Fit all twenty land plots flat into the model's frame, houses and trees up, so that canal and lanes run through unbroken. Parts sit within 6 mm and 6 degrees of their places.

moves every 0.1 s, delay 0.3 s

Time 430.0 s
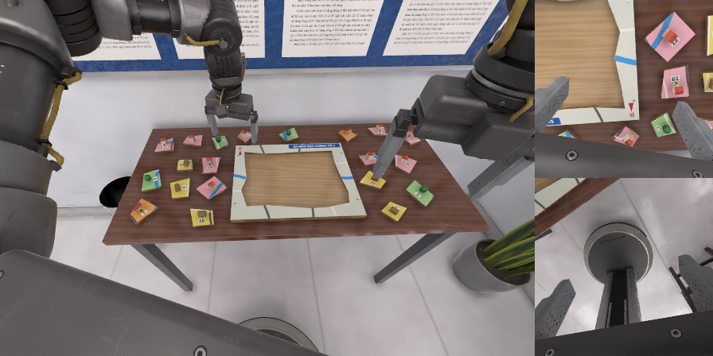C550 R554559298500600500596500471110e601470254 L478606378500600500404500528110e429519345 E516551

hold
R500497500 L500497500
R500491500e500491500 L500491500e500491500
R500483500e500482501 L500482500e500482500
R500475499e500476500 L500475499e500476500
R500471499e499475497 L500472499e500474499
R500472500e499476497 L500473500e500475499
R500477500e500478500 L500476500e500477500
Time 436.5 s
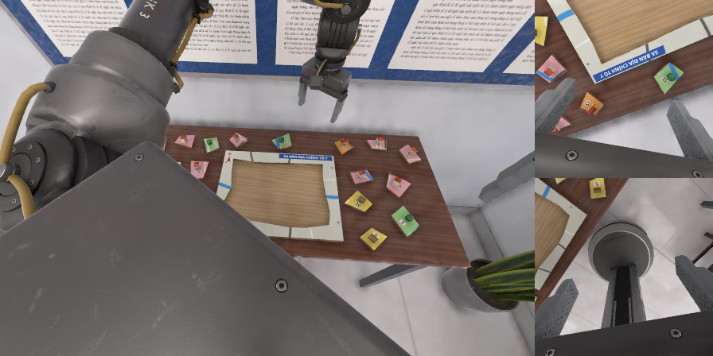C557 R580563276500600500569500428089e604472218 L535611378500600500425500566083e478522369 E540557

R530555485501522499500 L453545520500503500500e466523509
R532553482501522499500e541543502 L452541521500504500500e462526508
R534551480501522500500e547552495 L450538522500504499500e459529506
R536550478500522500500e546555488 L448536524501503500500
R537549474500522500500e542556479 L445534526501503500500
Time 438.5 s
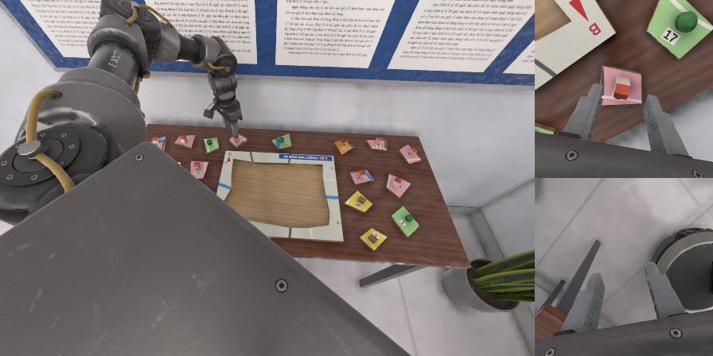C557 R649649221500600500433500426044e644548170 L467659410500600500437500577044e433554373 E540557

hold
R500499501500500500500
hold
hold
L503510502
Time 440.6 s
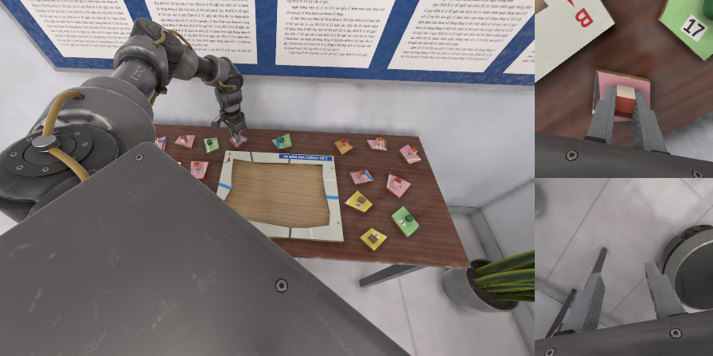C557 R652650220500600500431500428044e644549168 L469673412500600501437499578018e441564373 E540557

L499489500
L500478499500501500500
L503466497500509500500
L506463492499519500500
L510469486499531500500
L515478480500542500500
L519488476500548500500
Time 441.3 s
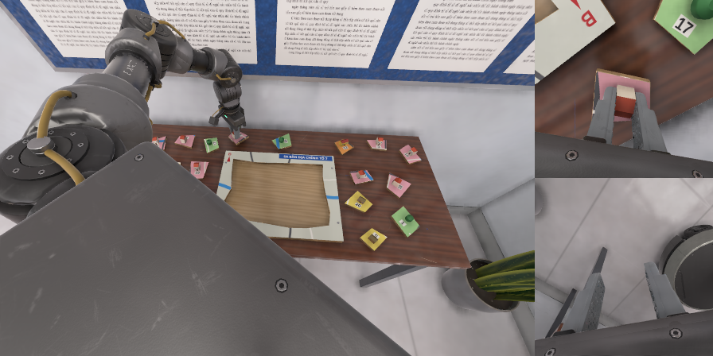C557 R652650220500600500431500428044e644549168 L471662411500600501447499585018e437556373 E540557

L520495474500549501500e501498500
L520498473500549501500
L520500472500549500500
L521499473499549500500
L521500472499549500500e510502502
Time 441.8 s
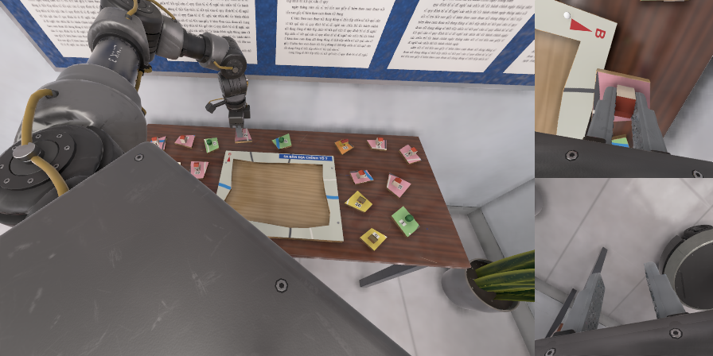C557 R652650220500600500431500428044e644549168 L479655399500600501523499597018e435551374 E540557

L521500473500549500500e511500502
L520502472500549500500
L520504473500549500500e514505502
L519508475500547500500e515510502
L516516479500538500500
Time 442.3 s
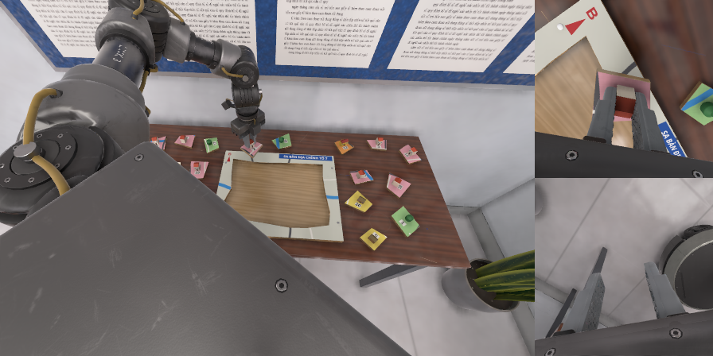C557 R652650220500600500430500428044e644549168 L488656387500600500584500554018e441551375 E540557

L511522485500526500500
L505521492499513500500
L502517498
L500509500500500499500
hold
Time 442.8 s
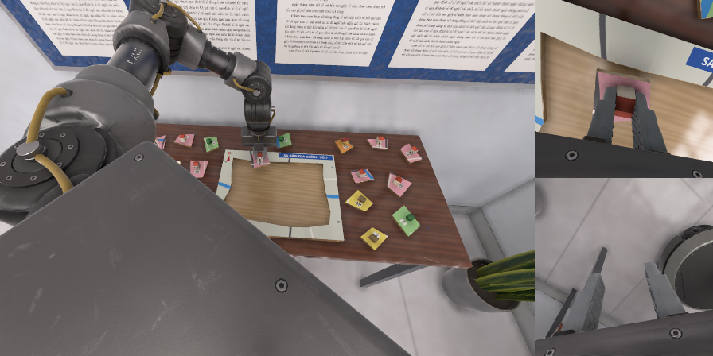C557 R652649220500600500431500428044e643548168 L496662377500600500600500493018e448555375 E540557

hold
hold
hold
L500504500
L500509500500500501500
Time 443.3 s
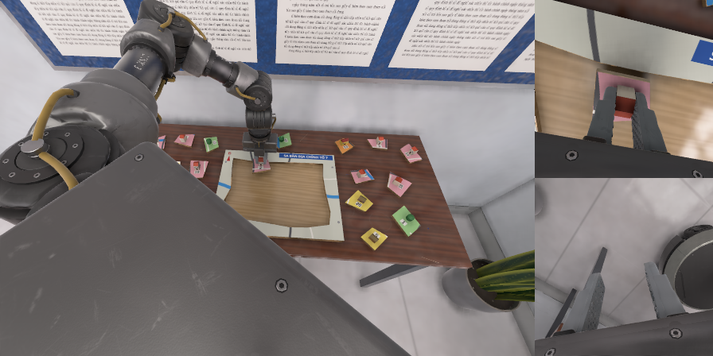C557 R652649220500600500431500428044e644548168 L496665376500600500600500492018e448557375 E540557

L500511500
L501510500
L500508500
L500506501
hold
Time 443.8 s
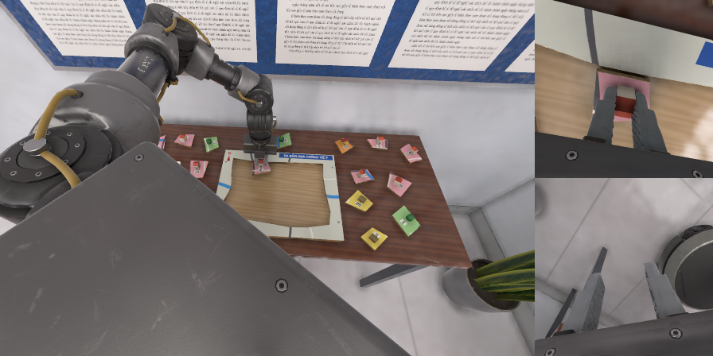C557 R652649220500600500431500428044e643548168 L496669376499600500600501492018e450559375 E540557

hold
hold
L500500500500500500526
hold
hold
hold
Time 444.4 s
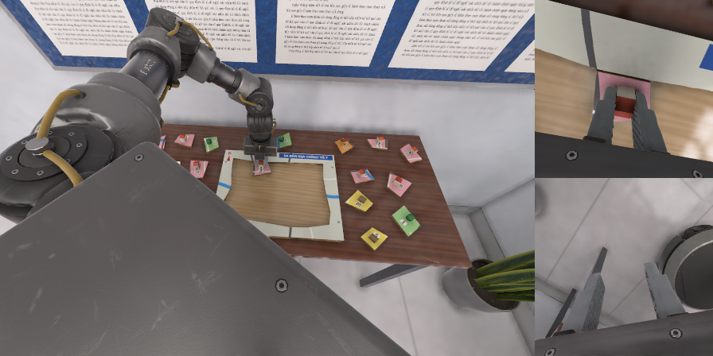C557 R652649220500600500431500428044e644548168 L496670377500600500600500492018e450560375 E540557

hold
hold
L499494500
L497484499500499500500
L487474496500498500500
L471470491500496500500
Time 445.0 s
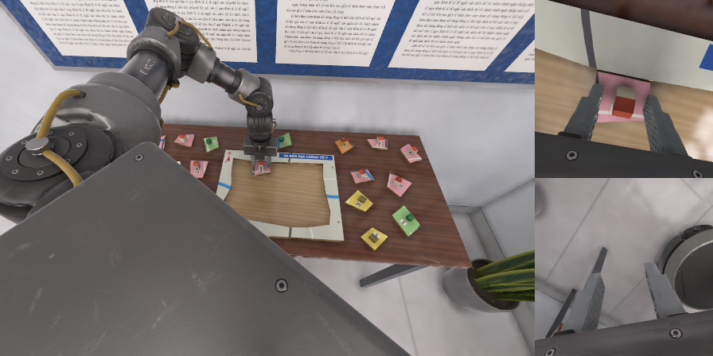C557 R652649220500600500431500428044e644548168 L496670377500600500600500492044e450560375 E540557

L453475487500495500500
L441487483500494500500
L435497481500493500500
L434501481500493500500
L434500481499494500500
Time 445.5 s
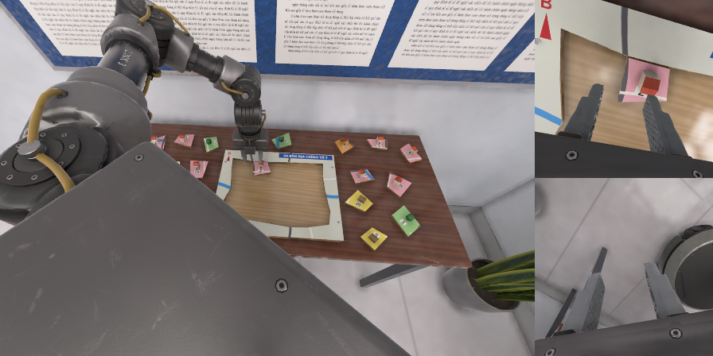C557 R651649220500600500431500428044e643548168 L483658373500600500600500497044e430553372 E540557

L433500480499494500500
L434500481500494500500
L434500480500493501500
L434500481500493501500
L434500481500493500500
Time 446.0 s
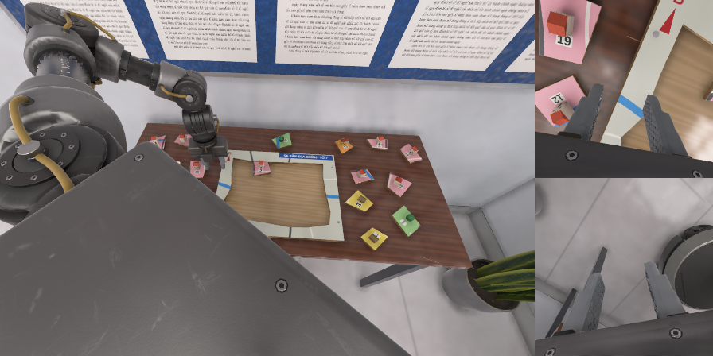C557 R652649220500600500431500428044e644548168 L447658363500600500600500510044e397553356 E540557

L439500482500494500500
L447500484500495500500e466496450
L459500488500496501500e478498463
L473500492e486499475
L486500496500499500500
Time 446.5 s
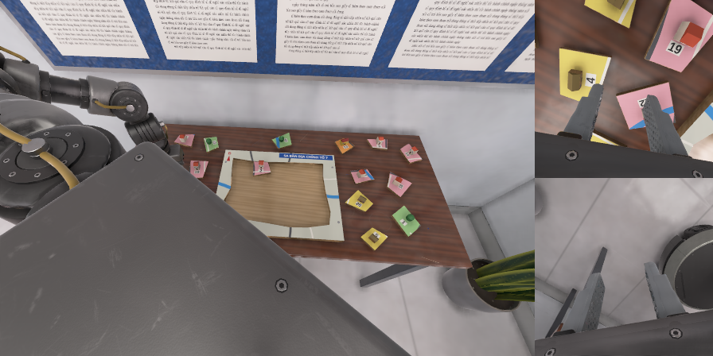C557 R652649220500600500430501428044e644548168 L416658354500600500598500520044e373551330 E540557

hold
hold
L500500501
hold
L500502500
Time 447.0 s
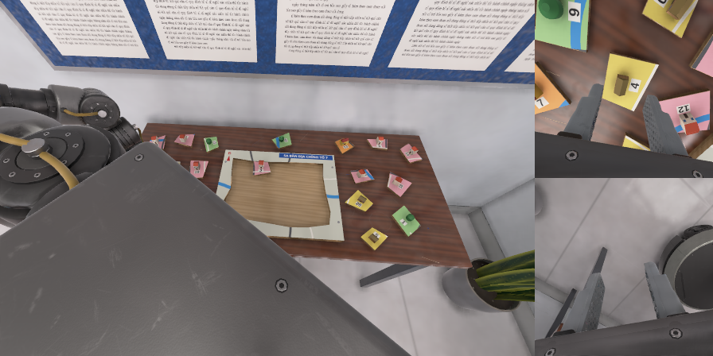C557 R652649220500600500431500428044e644548168 L408658352500600500597500523044e369551323 E540557

L501510497
L501520494
L500529493e512497523
L500531494e518497530
L500525496e516499526
L500516499
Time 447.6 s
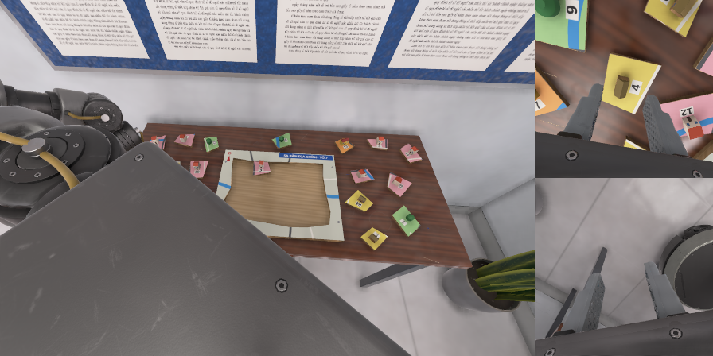C557 R652649220500600500431500428044e644548168 L408664351500600500597500523044e372551327 E540557

L500507500
hold
hold
L500500500500499500460
L500500500500500500460
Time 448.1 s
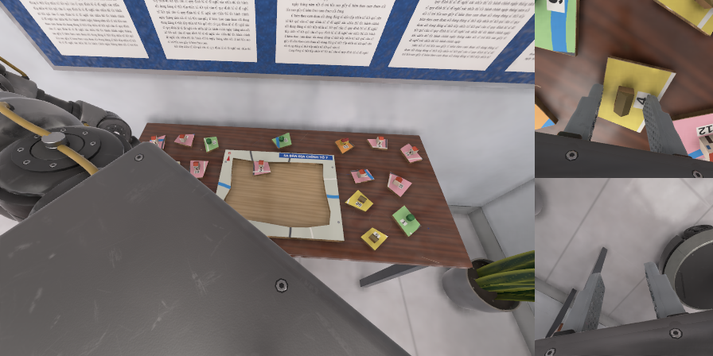C557 R652649220500600500431500428044e644548168 L408673349500600500597500523044e376551335 E540557

L500501500500500500460
L500500500500500500470
L500500500
hold
hold
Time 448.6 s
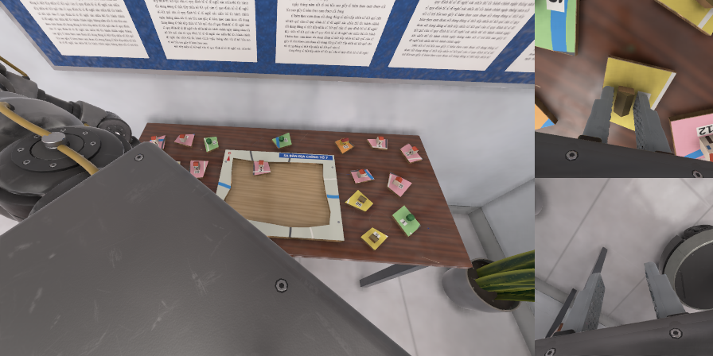C557 R652649220500600500431500428044e644548168 L408673349500600500597500523016e376551335 E540557

hold
L500489499e497494497
L501477500500501500500e493488490
L508463501500505500500e490486484
L519458504500510500500e492491486
L537466508500518501500
L552481512500524501500
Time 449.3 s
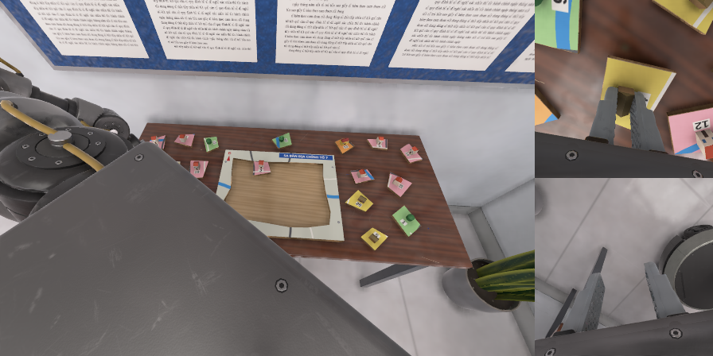C557 R652649220500600500431500428044e644548168 L409665349500600500598500521015e374547331 E540557

L562494514499527501500
L564499515499527500500
L564500514499527500500
L563500513500527500500
L563500513500528500500
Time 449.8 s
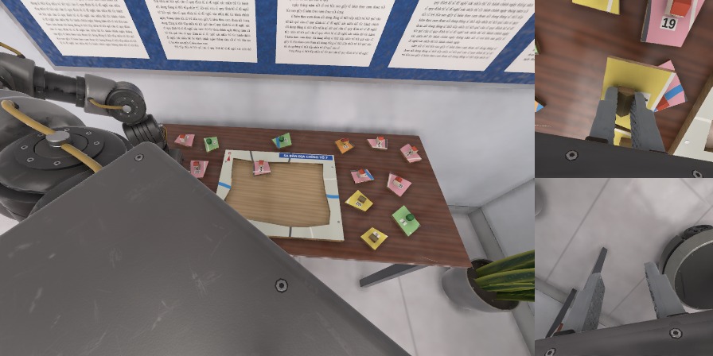C557 R652649220500600500431500428044e644548168 L431656354499600500599501486015e385552345 E540557

L564500513500528500500e559509540
L563500513500527500500e561505535
L564499514500527500500e563505530
L564500513500527500500e561506524
L563500514500527499500e562503519
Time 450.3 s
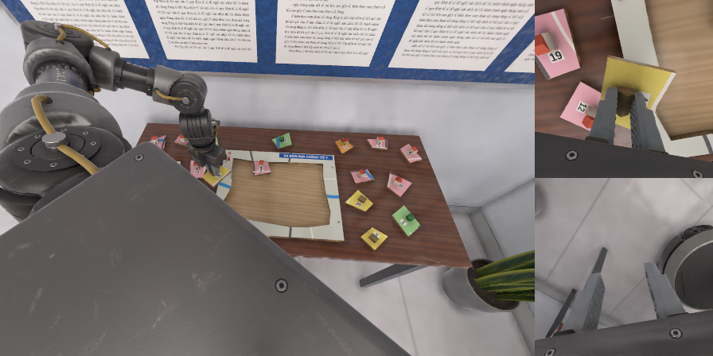C557 R652649220500600500431500428044e644548168 L465656361499600500579501439015e412558365 E540557

L563500514500528499500
L563500514500528500500
R500500500 L564499513501527500500
L563500513501527500500
L563502513500527499500
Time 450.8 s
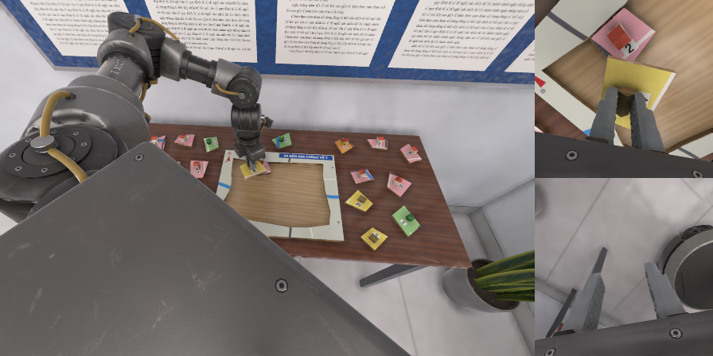C557 R652649220500600500431500428044e644548168 L497656368499600500542500409015e444560374 E540557

L560505513500526499500
L548515510500521499500
L533524508501515500500
L516525504
L504518502
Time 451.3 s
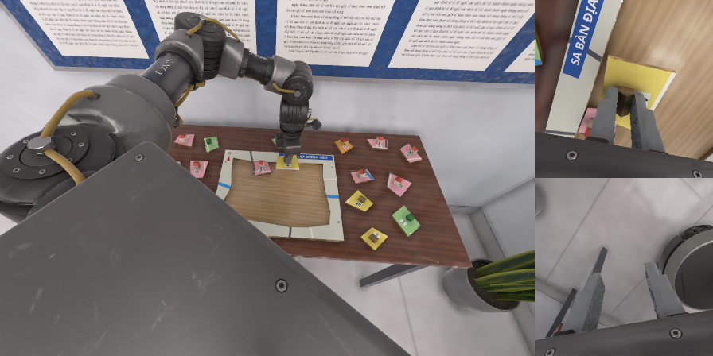C557 R652649220500600500431500428044e643548168 L527659374499600500499500400015e473562373 E540557

L499509500500500499500
hold
hold
hold
L500504500
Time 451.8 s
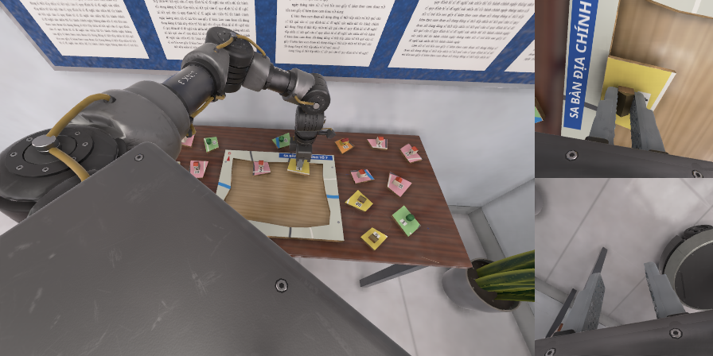C557 R652649220500600500431500428044e644548168 L531666374500600500492500400015e479567370 E540557

L500508499
L500511499
L500510500
L500508501
L500505501
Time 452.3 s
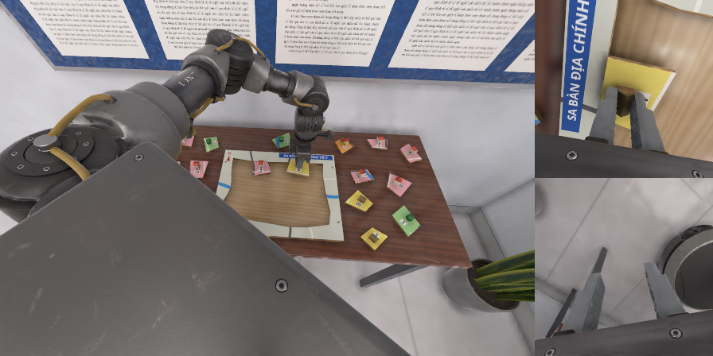C557 R652649220500600500431500428044e644548168 L531669374500600500493500400015e479568370 E540557

L500503500
hold
hold
L499501500500500500529
hold
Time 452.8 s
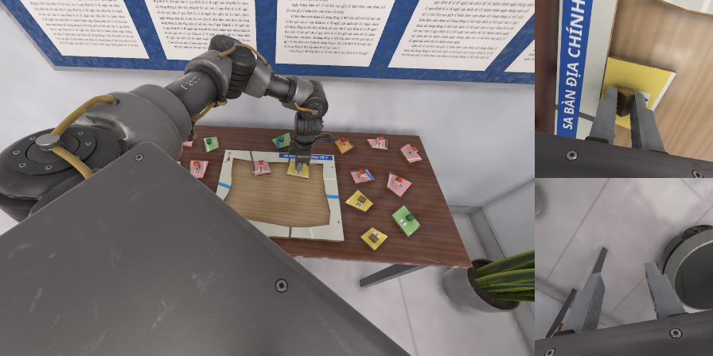C557 R652649220500600500431500428044e644548168 L531671375500600500493500400015e480570370 E540557

hold
hold
L500500500
hold
L501498500500499500500
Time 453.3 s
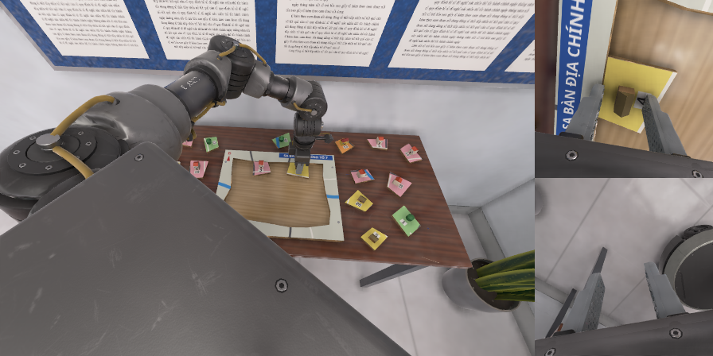C557 R652649220500600500431500428044e644548168 L531671374500600500493500400044e479570370 E540557

L501489499500497500500
L503479496500492500500
L511471486500479500500
L520469474500466500500
L531477462500457500500e527495493
L536490454500453501500e539498487
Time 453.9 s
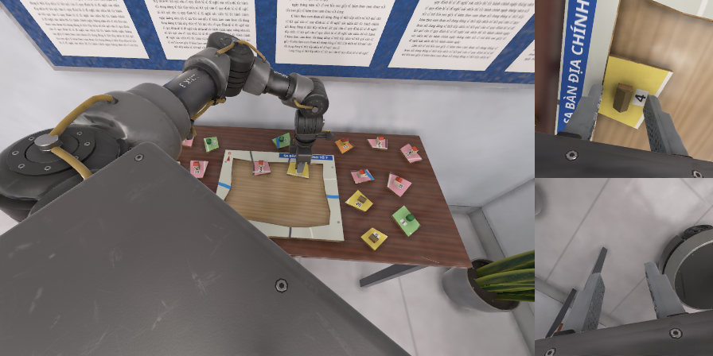C557 R652649220500600500431500428044e644548168 L533665372500600500506500400044e479567370 E540557

L539498450499452501500e544500483
L539500450500452500500e545500480
L540500450500451500500e546501476
L540500450500451500500e548498472
L539500450500451500500e546499469
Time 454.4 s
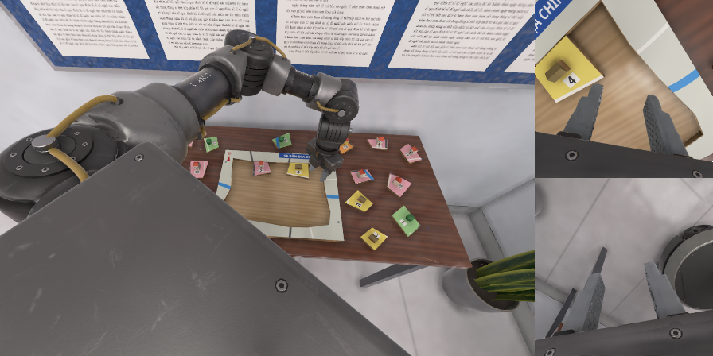C557 R651649220500600500431500428044e643548168 L548659353500600500569500427044e496566364 E540557

L539500450500452500500e544500466
L539500450500452500500e544499462
L538500451500452500500e540501460
L534499457500457500500e533505462
L529500463500464500500e527502465
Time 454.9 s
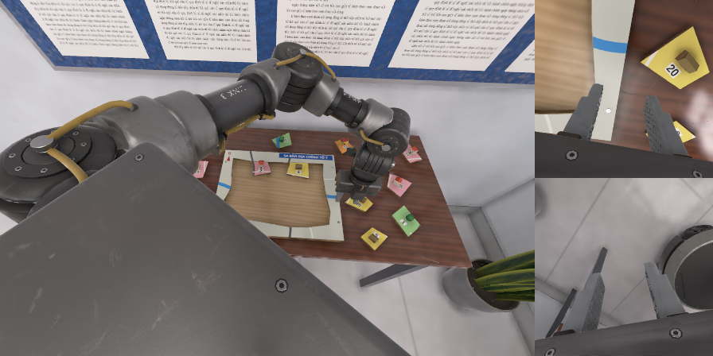C557 R652649220500600500431500428044e643548168 L568659328500600500600500503044e519566347 E540557

L520500475500475500500e521499473
L512500484500484499500
hold
L501500498
L500500500500500500500
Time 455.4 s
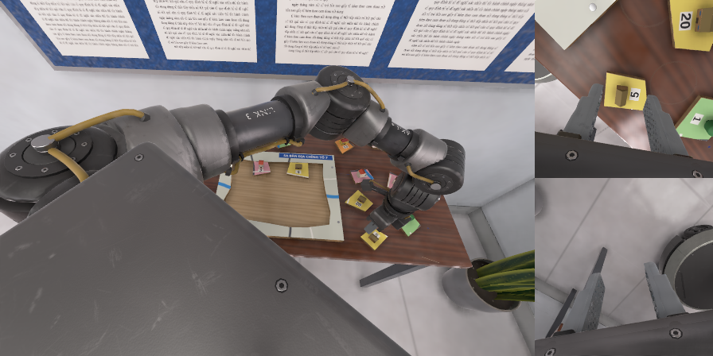C557 R651649220500600500430500428044e643548168 L582659309499600500579500561044e532566332 E540557

L500500500
hold
L501505499
L503515496
L504525494
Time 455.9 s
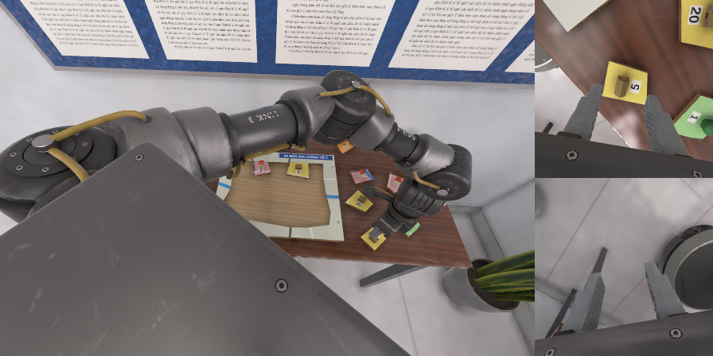C557 R652649220500600500431500428044e643548168 L583659308500600500578500563044e532567332 E540557

L504531495
L502528497
L501520498
L500511500
hold
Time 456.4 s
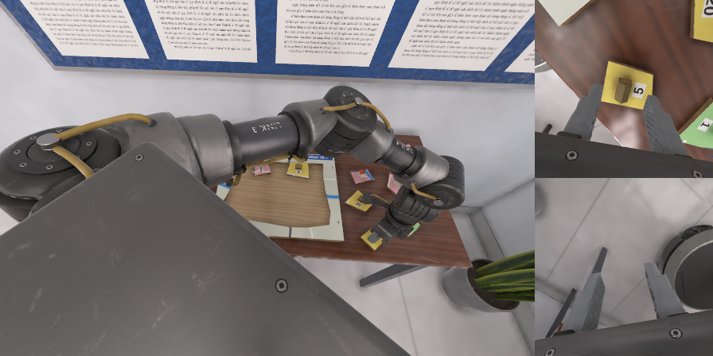C557 R651649220500600500431500428044e643548168 L584670306500600500578500563044e533574326 E540557

hold
hold
L500500500500500500460
L500500500500500500460
L500500500500500500460
L500500500500500500470
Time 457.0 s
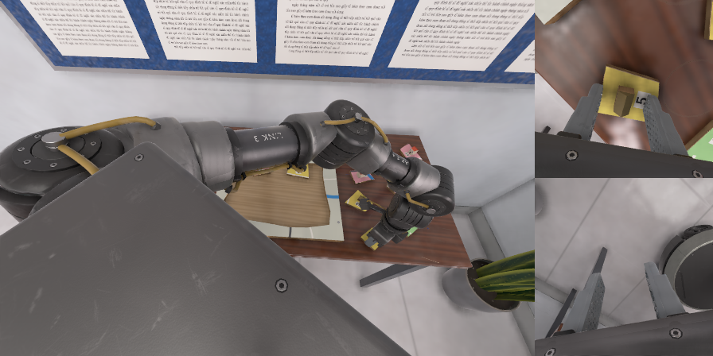C557 R652649220500600500431500428044e643548168 L584673306500600500578500563044e533576325 E540557

hold
hold
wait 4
L499490500
L499478501500502500500
L497464507500509500500
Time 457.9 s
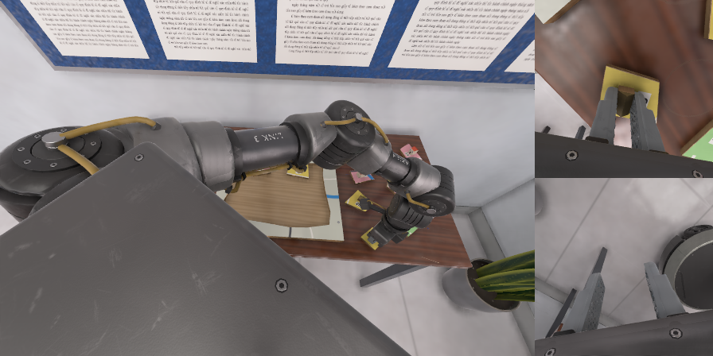C557 R652649220500600500431500428044e644548168 L584673306500600500578500563015e534576324 E540557

L492458514500518500500
L484466528500531500500
L476480540500542501500e480470535
L472492549500548501500e475474536
L472496551500549500500e474478534
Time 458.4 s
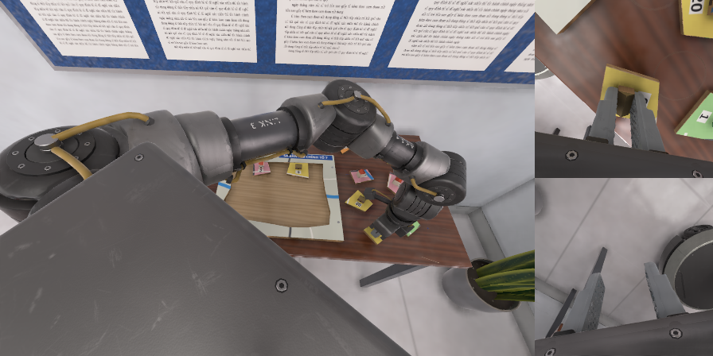C557 R652649220500600500431500428044e643548168 L582659310501600500587499549015e530565335 E540557

L471499550500548500500e474482531
L471499551500549500500e472480528
L471500550500549500500
L472500550500549500500
L472500550500549500500e473490521
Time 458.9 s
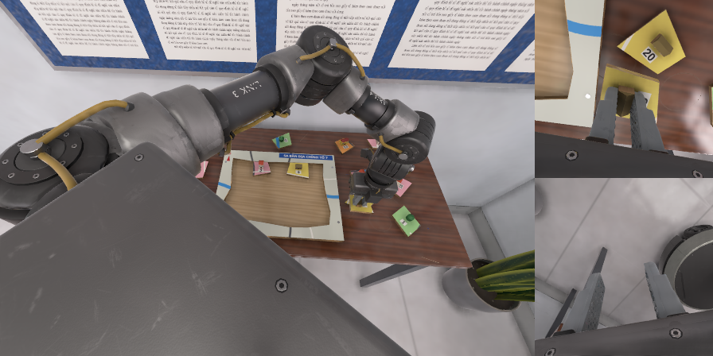C557 R652649220500600500431500428044e643548168 L568656336500600501592500462015e518553351 E540557

L472500551500549500500e472497522
L472502550500549500500e471503520
L472506548500547500500e473507517
L478515539500538500500e481516511
L485524526501526500500e490523505
